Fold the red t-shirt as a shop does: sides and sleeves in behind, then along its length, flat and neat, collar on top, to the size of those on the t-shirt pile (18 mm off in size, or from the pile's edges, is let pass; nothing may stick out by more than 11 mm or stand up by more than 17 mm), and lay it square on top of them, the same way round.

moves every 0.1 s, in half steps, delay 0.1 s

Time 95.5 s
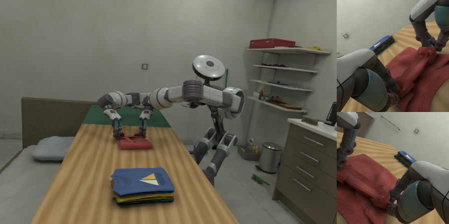C513 R432631603516596476553471420000t520549652i530570654m505567654e434597743 L470630622501596471497529596002t521453652i530432655m506430654e541546588

R498496508510500506500t500487500i500513500m501509498 L499498507512500500500t500512500i500488499m500488500e510478497
R497494506508500507500t500496500i500506500 L497496506512500500500t500503500i500497500e510478497
R499498507509500508500 L497496506513500499500e510480497
R498498508511500507500 L498498505513500499500e510482497
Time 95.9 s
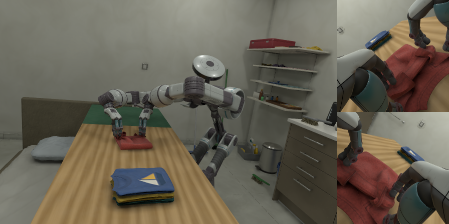C513 R431630605512598482554479419043t522526653i530590654m505589654e433594742 L469630624500598478497522598043t521474653i530410654m506411654e542541588

R498496508510500506500 L499498507513500502500e511480496
R498496508510500506500 L499496507513500502500
R499496507510500506500 L497494506512500500500
R499496507511500507500 L497498506513500499500
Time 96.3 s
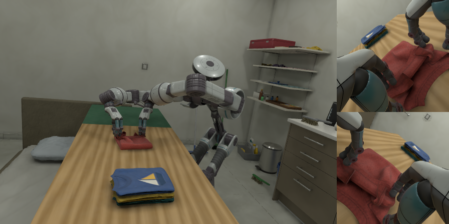C513 R431630607507599489555487417043t522526653i530590654m505590654e433591741 L469629626500599487497513599043t522474654i530411655m506411654e544538587

R498498505510500506500 L497498506512500500500
hold
R499498503
hold
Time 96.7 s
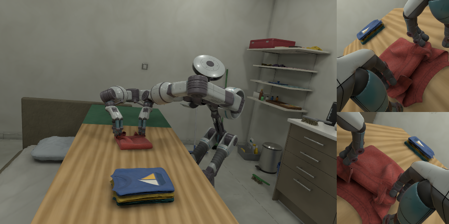C513 R430629608503600496555494417043t522526653i530590654m505590654e432589739 L468629628500600494497506600043t522474654i530411655m506410654e546539585

hold
R502500499501500502500
hold
hold
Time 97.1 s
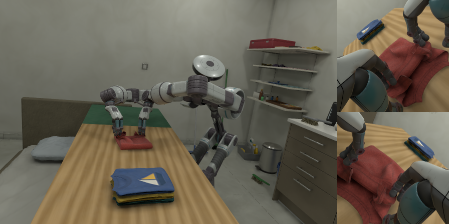C513 R430629609503600496555495417043t522526653i530590654m505590654e432589740 L468629628500600494497506600043t522474654i530411655m506410654e546539585

hold
hold
R502496496503500501500 L502496495504500500500
R505492493506500503500 L501492490509500500500
R511488487510500506500e497478479 L504488482512500500500
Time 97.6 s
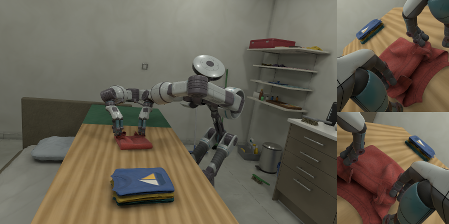C513 R430628608502600497555496417043t522526653i530590654m505590654e432589739 L468628627500600496497504600043t522474654i530411655m506410654e547539585

R514490485512500509500 L504488479514500501500
R517490481515500510500 L504490475516500500500
R519494480515500510500 L501494474518500499500
R519500477515500510500 L500500468519500501500e538512465
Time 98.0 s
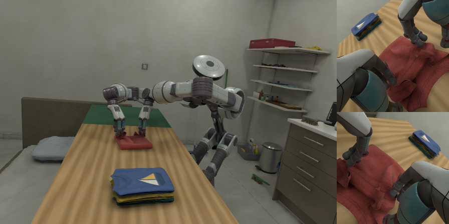C513 R433626605496600506555507417043t522526653i530590654m505590654e432584733 L469626623500600506497494600043t522474654i530411655m506410654e553540579

R521504476512500509500 L501506465517500502500e537510468
R519508480511500507500 L502508471514500501500e529512474
R514510488510500506500e503488473 L502510483512500500500e520516479
R503518498507500505500 L500516496507500501500
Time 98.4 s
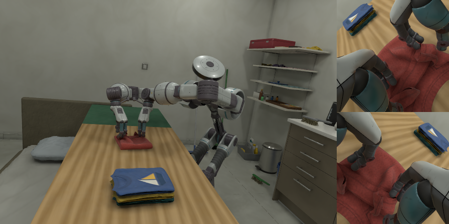C513 R437627602490598515555518418043t522526653i530590654m505590654e432582725 L469627618499598518497482598043t522474654i530411655m506410654e560542572

R499518503 L495518503504500500500
R496518514 L495520515
R490508519500500500500 L491508521
R489500525i500499500 L490500527
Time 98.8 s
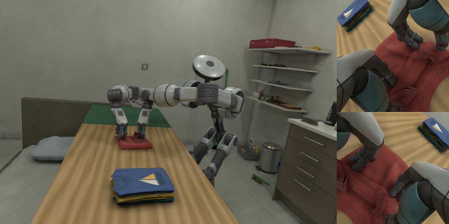C513 R436631603489598517554521418043t522526653i530590654m505590654e432582724 L468631619500598521497479598043t522474654i530411655m506410654e560546571

R489500529 L491498528
R488498532 L489498529
R488500532 L487500530
R487500533 L486502531
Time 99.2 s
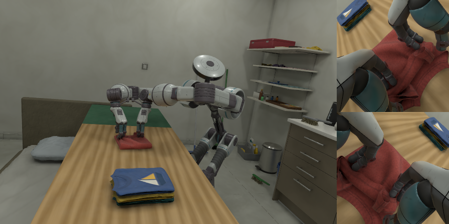C513 R434630609488598517554521419042t522526653i530589654m505590654e432582729 L466630625500598521497479598043t522474654i530411655m506410654e556546574

R487502533 L488502532e478498517
R488502532i500500501e498494529 L489502534e477496520
R488504532 L488502532e479496519
R487502530 L487502530
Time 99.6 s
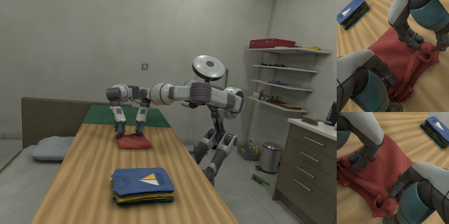C513 R432631616489598517554521419043t522526653i530590655m505590654e431582736 L464631631500598521497479598043t522474654i530411655m506410654e551546578

R487500530 L488500528
R490498527 L490498527
R491492521i500499499 L491492524
R493482516 L494482517
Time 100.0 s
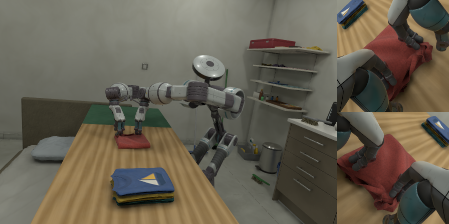C513 R429631621489598517554520419043t522526653i530589655m505590654e431582741 L461630637500598521497479598043t522474654i530411655m506410654e547547582

R495474512 L495474512
R498480505i500501500 L498480505
hold
hold
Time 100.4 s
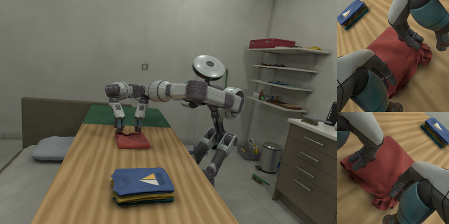C513 R428627623489598517554521419042t522526653i530589654m505590654e431580744 L461626639500598521497479598043t522474654i530411655m506410654e546545583

hold
R500500500
hold
hold
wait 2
